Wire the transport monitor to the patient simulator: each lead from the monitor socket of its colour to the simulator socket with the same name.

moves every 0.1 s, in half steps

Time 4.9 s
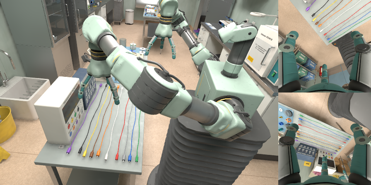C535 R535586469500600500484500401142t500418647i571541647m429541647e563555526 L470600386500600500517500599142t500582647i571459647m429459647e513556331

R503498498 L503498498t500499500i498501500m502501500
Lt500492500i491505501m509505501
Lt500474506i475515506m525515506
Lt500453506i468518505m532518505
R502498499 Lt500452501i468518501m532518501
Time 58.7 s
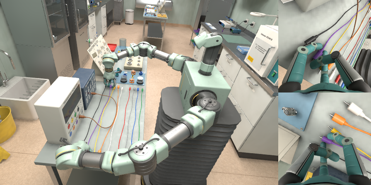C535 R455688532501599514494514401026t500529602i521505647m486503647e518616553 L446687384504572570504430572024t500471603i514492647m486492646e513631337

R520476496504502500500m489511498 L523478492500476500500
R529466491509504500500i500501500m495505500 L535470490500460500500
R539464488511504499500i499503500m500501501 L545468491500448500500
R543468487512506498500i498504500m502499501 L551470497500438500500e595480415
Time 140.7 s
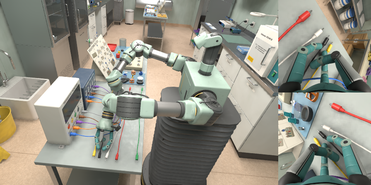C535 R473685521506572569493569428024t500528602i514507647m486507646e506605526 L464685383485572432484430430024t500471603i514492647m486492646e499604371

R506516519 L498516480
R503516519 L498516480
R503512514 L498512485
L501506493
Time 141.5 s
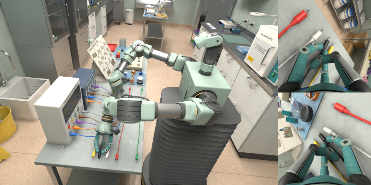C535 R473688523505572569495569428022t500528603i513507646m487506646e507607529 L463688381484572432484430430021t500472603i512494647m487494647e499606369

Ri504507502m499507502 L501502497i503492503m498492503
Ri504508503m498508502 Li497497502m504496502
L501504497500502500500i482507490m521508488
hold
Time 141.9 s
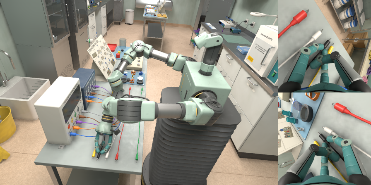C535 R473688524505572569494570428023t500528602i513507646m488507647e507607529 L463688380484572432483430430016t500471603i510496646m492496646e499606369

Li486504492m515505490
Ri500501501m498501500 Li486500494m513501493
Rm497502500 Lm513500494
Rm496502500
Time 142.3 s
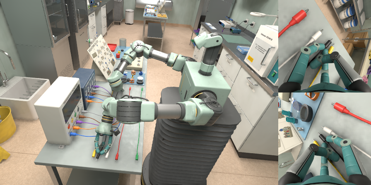C535 R473688523505572569495570428022t500528602i512506646m487506646e507607529 L463689380484572432483430430015t500472603i510498646m493497645e499606368

Ri501504502m496504501
Ri502506503m496505503
Ri503508503m496506504
hold
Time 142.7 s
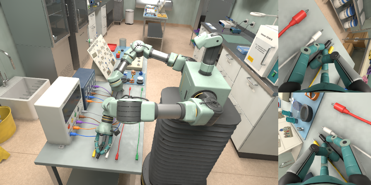C535 R473688523505572569495570428022t500528603i512506647m486507646e507607529 L463689380484572432483430430015t500471603i510497646m492497645e499606368

hold
Ri502502500m501501501
Ri503503499m501502500
Ri497500499m505499500
Ri479490487m521490488
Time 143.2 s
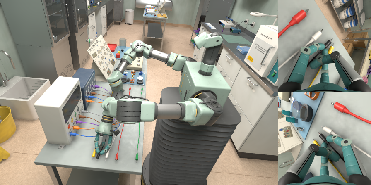C535 R473688523505572569495570428021t500528602i513506646m488506646e507607529 L463689380484572432483430430015t500471603i510497646m493497645e499606368

Ri475489483m526488481
Ri474489480m526489480
Ri473493479m528493479
Rm529498478
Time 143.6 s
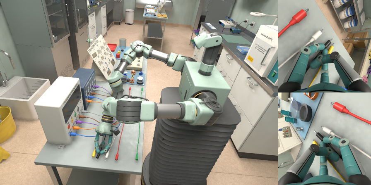C535 R473689523505572569495569428013t500528603i508499642m493498642e507607529 L463689381484572432483430430015t500471603i510497646m493497645e499606368

Rm531501478
hold
hold
hold
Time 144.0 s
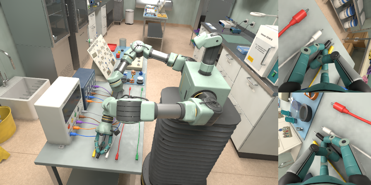C535 R473689523505572569495569428012t500528602i509500642m495501642e507607529 L463688381484572432483430430015t500471603i510497646m493497645e499606368

hold
Ri501503498m485509502
Ri513507498m486508500
Rm487507498
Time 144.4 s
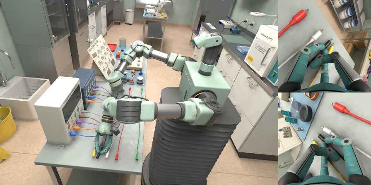C535 R473689524505572569495569428023t500528603i514504640m485507642e507607529 L463688380484572432483430430015t500472603i510497646m493497645e499606368

Ri517508501m484509501
Ri507506504m493505504
Ri501504505m497504507
Ri497502504m505502505
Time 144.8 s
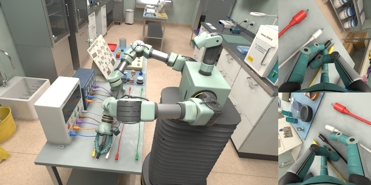C535 R473688523505572569495569428035t500528602i524509644m479509645e507607529 L463688380484572432483430430015t500471603i510497646m493497645e499606368

Ri494503504m507503504
Ri493504504m505507504
Ri493506504m502510504
Ri496509502m497514503
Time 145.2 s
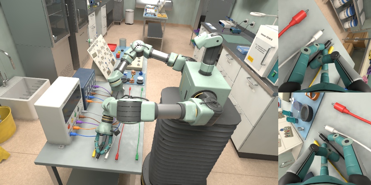C535 R473687523505572569494570428027t500528602i517508648m484508648e507606529 L463688380484572432483430430015t500471603i510497646m493497645e499606368

Ri500511500m492516500
Ri505512497m491516497
R503506501
R502496499
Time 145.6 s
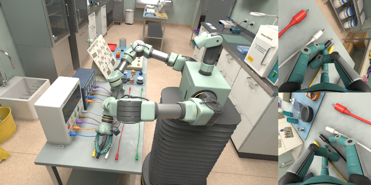C535 R473687524505572569494570428032t500529602i517512643m481513643e507606529 L463689380484572432483430430015t500471603i510497646m493497645e499606368

R502486495
R502478487
R502474478i504490503m501489504
R501474472i502489502m505478502
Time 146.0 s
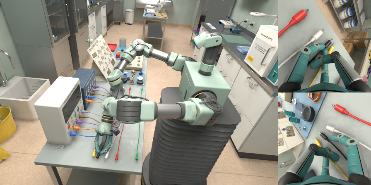C535 R473684521505572569495569428039t500528603i523513646m477514647e507604528 L463689380484572432483430430015t500471603i510497646m493497645e499606368

R501478472i499493501m504487502
R502486478i497500500m503500500
R502492487i497502500m500507500
hold
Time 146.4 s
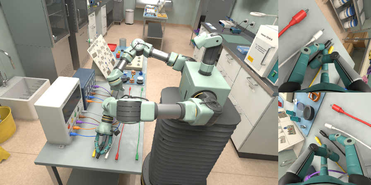C535 R473682518505572569495570428033t500529602i520511646m481509647e507603525 L463689380484572432483430430015t500472603i510497646m493497645e499606368

Ri499501500
hold
R503496498
R503494494m500501500
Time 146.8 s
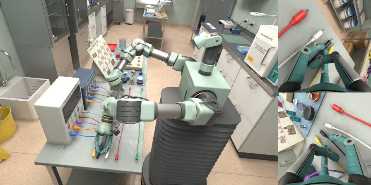C535 R473682518505572569495569428033t500528603i520511646m480511647e507603525 L463689380484572432483430430015t500471603i510497646m493497645e499606368

R503494494500498500500
R502496495
hold
hold
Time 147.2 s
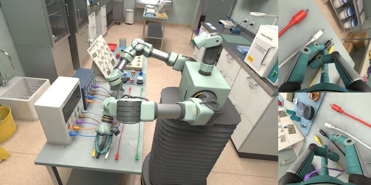C535 R473682517504572569496569428034t500529602i520511646m480511647e506602524 L463689380484572432483430430015t500471603i510497646m493497645e499606368

hold
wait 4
R503496498
hold
hold
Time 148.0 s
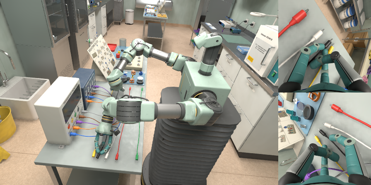C535 R473682517504572569496569428033t500528603i520511646m480511647e506602524 L463689380484572432483430430015t500471603i510497646m493497645e499606368

hold
hold
Ri494497501m507496500
Ri494497500
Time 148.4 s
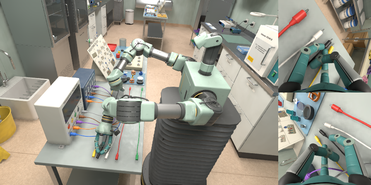C535 R473682517504572569496569428030t500528602i518510647m483510647e506602524 L463689380484572432483430430015t500472603i510497646m493497645e499606368

hold
hold
hold
hold
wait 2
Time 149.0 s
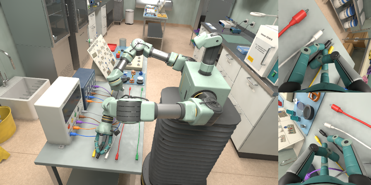C535 R473682517504572569496569428024t500528602i514508647m487507647e506602524 L463689380484572432483430430015t500471603i510497646m493497645e499606368

hold
R503514514500494500500
R506528527500488500500
R506534536
R504526532
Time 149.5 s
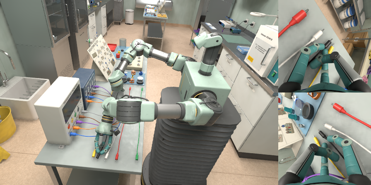C535 R473686520501572569499570428024t500528603i514508647m487507647e507604527 L463689380484572432483430430015t500471603i510497646m493497645e499606368

R503518521
R503512514
R503506505
Ri499501501m499503500
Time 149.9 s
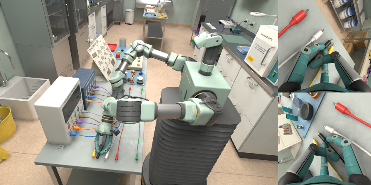C535 R473688523501572569499569428022t500528602i513506646m488506646e507606529 L463688380484572432483430430015t500471603i510497646m493497645e499606368

Ri500503502m498505500
Ri501504503m497507501
Ri502507504m496509502
Ri491499499m508500499
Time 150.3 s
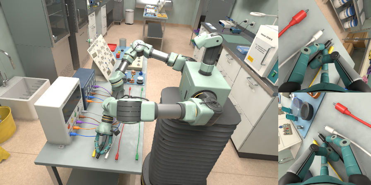C535 R473688523501572570499570428021t500528603i512506647m487507645e507606529 L463689380484572432483430430015t500472603i510497646m493497645e499606368

Ri479492488m518493491
Ri481492488
Ri484496491m514496494
R503498501i486500493m513499494
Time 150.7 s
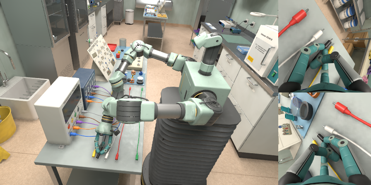C535 R473689523501572569499569428014t500528603i507501644m491503644e507606529 L463689380484572432483430430015t500471603i510497646m493497645e499606368

Rm513499495
hold
hold
hold
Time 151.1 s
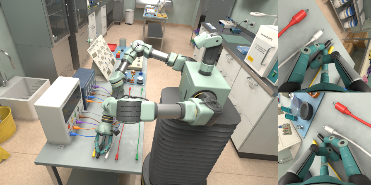C535 R473689523501572569499569428015t500528602i507501645m491504645e507606529 L463689380484572432483430430015t500471603i510497646m493497645e499606368

hold
R513478499 L514476501
R528454496 L529454502
R555432492 L556432501
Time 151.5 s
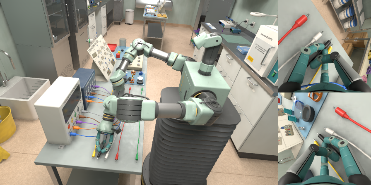C535 R475684523501572569500569428015t500528602i506502645m491505646e508604530 L465684381484572432483430430015t500471603i510497646m493497645e500603368

R581426489 L582426503
R611434489 L610436501
R620442486500500500500 L622444501500500500500
R592430485500496500500 L596430504500504500500
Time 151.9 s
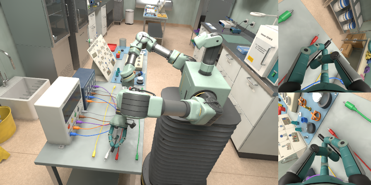C535 R494673520500572569500569428015t500528603i506502645m491505646e513594535 L484673381483572433483431430015t500471603i510497646m493497645e504593363

R543406483500490500500 L547406511500510500500
R475396484498480501500 L480396518503520501500
R428404481497470502500 L434406525504530500500
R404430471496456505500 L412430535505542502500
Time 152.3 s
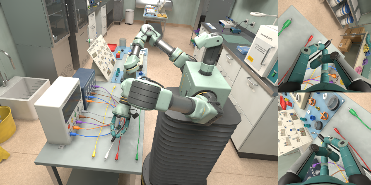C535 R489657517490573568508568427015t500528602i506502645m491505646e518581535 L480657384474573437474432431015t500472603i510497646m493497645e510581361

R405450457496446505500 L414452543505552502500
R422472445496440505500 L430472550506558503500
R436482437494438506500 L442484553506560503500
R446490436494438506500 L452490554507562505500
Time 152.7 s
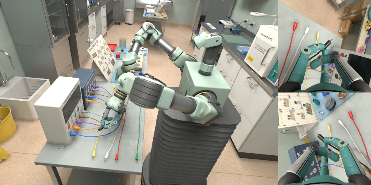C535 R474652508466574557532567433014t500528603i506502644m491505646e519577532 L467652393454575452453434442015t500471603i510497646m493497645e512578360

R448494435492438507500 L455494555509562504500
R448496435494438506500 L456496556509562504500
R447500429492438507500 L456500561508560502500
R452506417494438506500 L458504569508560502500
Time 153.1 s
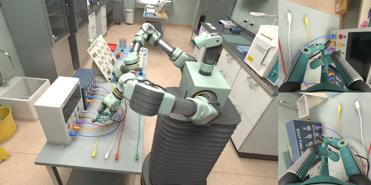C535 R464652495445575537553566446014t500528602i506502644m491505646e519579534 L459652404439576476435435460015t500471603i510497646m493497645e512582356

R456512408492438507500 L463508578509560504500
R460516403494440506500 L469514581509560504500e486540492
R462518402494442506500 L472518582509558504500
R461520412494448506500 L469522576506552503500
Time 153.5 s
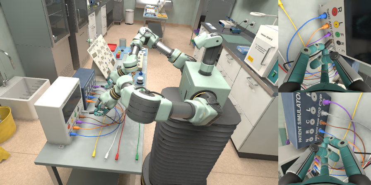C535 R456655477434574513567566466014t500528602i506502644m491505646e515585533 L452655419434575503426436482015t500471603i510497646m493497645e510588354

R457524423494454506500e476546490 L466526567506544503500
R452528446496466505500 L458528548504534503500
R451528465497476504500 L454528532504524503500
R457526485498484501500 L458526519503516501500
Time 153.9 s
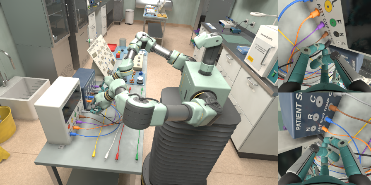C535 R447660468431573498571567478014t500528603i506502644m491505646e512593531 L445661428435574517424435495015t500471603i510497646m493497645e507595354

R467520493498490501500 L467520511
R481510499 L482510505
L495502503501502502500
hold
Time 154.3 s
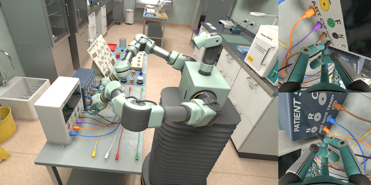C535 R443663467431572495572567480014t500528602i506502644m491505646e510597531 L441663429436574520424435497015t500472603i510497646m493497645e505599355

hold
hold
hold
R497498502498504497500 L497498502500496500500
R492496502499506494500 L493498504501494502500
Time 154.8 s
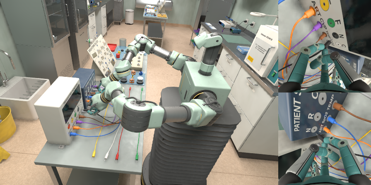C535 R443663467431573495572567480014t500528603i506502644m491505646e510597531 L441663429436574520424435497015t500471603i510497646m493497645e505599355

R490496503500510491500 L490498506500492504500
R489496504500510491500 L489498504500492504500
R490496503 L488498502
R488496502498504497500 L488498502
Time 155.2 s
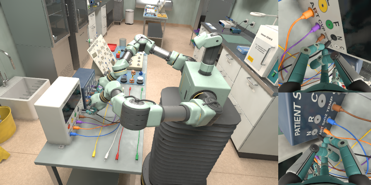C535 R441663468435576498574563475014t500528602i506502644m491505646e509596529 L438663430433573517426433493015t500471603i510497646m493497645e504600357

R487498501 L486498503501500502500
R485498502 L485496502
R489498501 L488498500
hold
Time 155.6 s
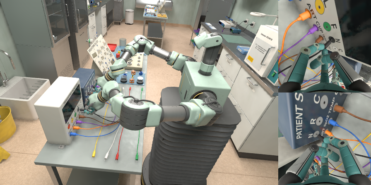C535 R438663468436577498574562475015t500528602i506502645m491506646e509597528 L436663430433572517426433493016t500471603i510496646m493496645e504601358

hold
hold
hold
R492498502 L491494500
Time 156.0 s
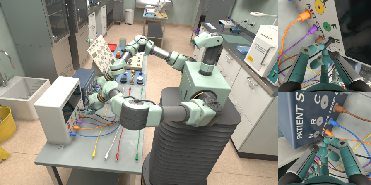C535 R438663468436576498574562475015t500528603i506502645m491506646e509598528 L436663430433572518426433493016t500471603i510496646m493496645e504601358

R485498502 L484492500
R479496503 L478490501
R479494503 L478490501
R475492505 L475490500e495494516
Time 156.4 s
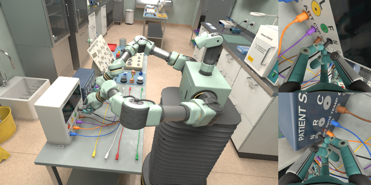C535 R436662468436577498574562475016t500528602i507504645m492508646e508598527 L434662430433573518426433493017t500472603i509493647m493493646e503601359

R473492506 L472490499e496496514
R476492506i486495492 L472490499
R482492505 L476490497i486509492m512509492
Ri486492491m512491493 L486494499
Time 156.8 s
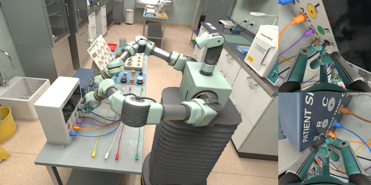C535 R434661468436577498575561475020t500528603i507509646m492511646e508599526 L432661430434573518425434493021t500471603i509489647m493490646e503600361

Ri485490490 Li486508493m513508493
Ri485489490 Lm513509492
Li486509492
hold
R490496506 L488498500
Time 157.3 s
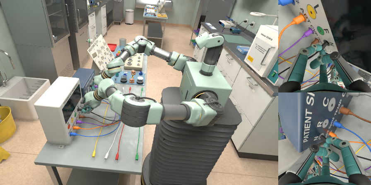C535 R434661468437577498575561475020t500528602i507509646m492512646e508599526 L432661430434573518425434493022t500472603i509488648m493489646e503600361

R496500505 L496502500
R504504503 L503506501
R508506502 L507506501
R508504502 L509504500
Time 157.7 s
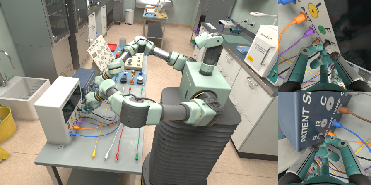C535 R435662468436577498575562475016t500528603i507504645m491507646e508599527 L432662430433573518426433493018t500471603i509493647m493493645e503600360

R506500503501500502500 L507500501
R505498504
hold
hold
Li506497500m490494499
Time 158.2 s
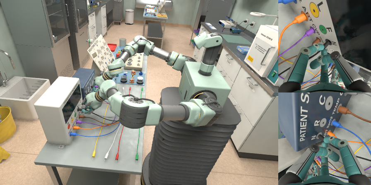C535 R435662468436577498574562475015t500528602i507502645m491505646e508598527 L433662430433572518426433493016t500471603i509495646m493495645e503600359

Li509495500m487492498
Li512493500m487492498
Li505497501m494497501
L503498501i499501501m502502503
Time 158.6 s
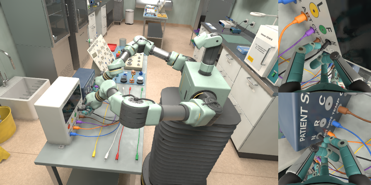C535 R435662468436576498574562475015t500528602i507502645m491505646e508598528 L433662430433572518426433493032t500471603i518489646m481488643e504600359

Li496503501m505504503
Lm505504502
hold
hold
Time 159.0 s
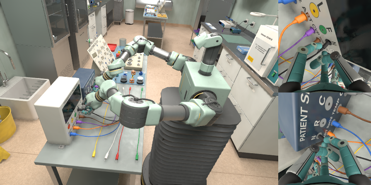C535 R435662468436576498574562475014t500528603i507502645m491505646e509598528 L433662430433572518426433493025t500471603i514492647m486492647e504600359

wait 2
Ri510506500m492505500
Ri513508499m488507499
Ri513507498m487507498
Ri506504501m494503500
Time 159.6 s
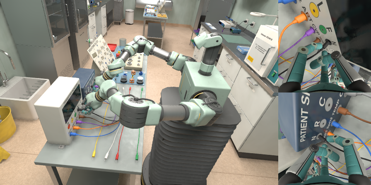C535 R435662469435576498574562475029t500528602i516508643m482510644e509598528 L433662430433572518426433493024t500471603i514492647m486492647e504600359

Ri499500503m502499502
Ri496499503m506497502
hold
Rm504498501
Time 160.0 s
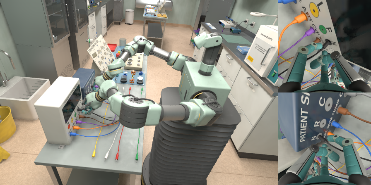C535 R435662468435576498574562475027t500528603i515508646m484509646e509598528 L433662430433572517426433493024t500471603i514492647m486492647e504600359

Ri498500500
Ri499500500
hold
hold
R520480507500506500500 L520480491497494499500
